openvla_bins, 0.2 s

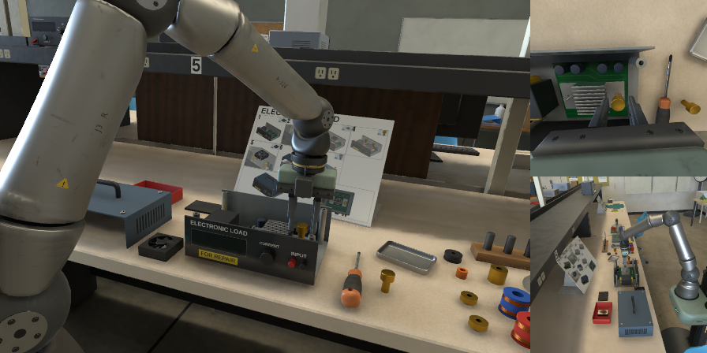R 77 101 715, -5 95 30, 96 13 -24, 34. Base. Camera 388, 6 -95 -30

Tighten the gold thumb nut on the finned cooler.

128 128 128 133 41 101 78 128 128 128
